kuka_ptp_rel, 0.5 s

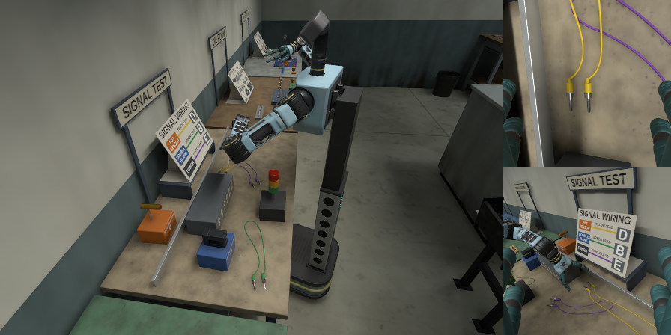R joints -4 60 44 100 -43 90 -128, 397 -367 542, 37 91 -16, 89 -40 -21, 112, tips 19 -66 131, 19 66 131, -19 66 131, -19 -66 131. L joints 51 45 -79 116 40 -72 84, 448 100 152, 36 -14 -92, -92 -21 -33, 112, tips 19 66 131, 19 -66 131, -19 -66 131, -19 66 131. Torso joints 892. Base. Camera -228 1213 973, 37 -72 -59, -90 -44 -3

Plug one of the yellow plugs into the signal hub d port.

R: PTP_REL {A1 -0.03, A2 -0.05, A3 0.02, A4 0.04, A5 -0.02, A6 0.00, A7 -0.01}
L: PTP_REL {A1 0.84, A2 -0.14, A3 -1.04, A4 -0.02, A5 0.74, A6 -1.05, A7 2.07}
